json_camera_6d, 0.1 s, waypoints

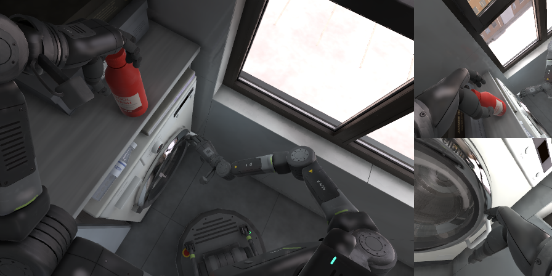R -52 58 1138, -35 0 94, -51 -84 -19, 96, tips 15 -12 123, 24 114 121, 4 107 125, -12 107 122, -28 102 104. L -164 -118 436, -3 26 97, -56 79 -23, 60, tips 15 -9 124, 24 -85 126, 6 -84 125, -10 -41 66, -21 -39 59. Camera 1699, 10 -35 -93
{"right": {"position": [-0.052, 0.058, 1.138], "rotation": [-0.784, 0.548, -0.292, -0.514, -0.836, -0.191], "gripper": 0.096, "thumb": [0.015, -0.012, 0.123], "index": [0.024, 0.114, 0.121], "middle": [0.004, 0.107, 0.125], "ring": [-0.012, 0.107, 0.122], "little": [-0.028, 0.102, 0.104]}, "left": {"position": [-0.164, -0.118, 0.436], "rotation": [0.825, 0.553, -0.121, -0.565, 0.793, -0.229], "gripper": 0.060, "thumb": [0.015, -0.009, 0.124], "index": [0.024, -0.085, 0.126], "middle": [0.006, -0.084, 0.125], "ring": [-0.010, -0.041, 0.066], "little": [-0.021, -0.039, 0.059]}}

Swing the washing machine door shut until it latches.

{"right": {"position": [-0.026, 0.070, 1.121], "rotation": [-0.784, 0.546, -0.294, -0.508, -0.838, -0.199], "gripper": 0.096, "thumb": [0.015, -0.012, 0.123], "index": [0.029, 0.130, 0.110], "middle": [0.004, 0.107, 0.125], "ring": [-0.012, 0.106, 0.122], "little": [-0.028, 0.104, 0.102]}, "left": {"position": [-0.165, -0.117, 0.436], "rotation": [0.824, 0.553, -0.121, -0.565, 0.793, -0.228], "gripper": 0.061, "thumb": [0.015, -0.009, 0.124], "index": [0.024, -0.084, 0.126], "middle": [0.006, -0.084, 0.125], "ring": [-0.010, -0.041, 0.065], "little": [-0.021, -0.039, 0.059]}}
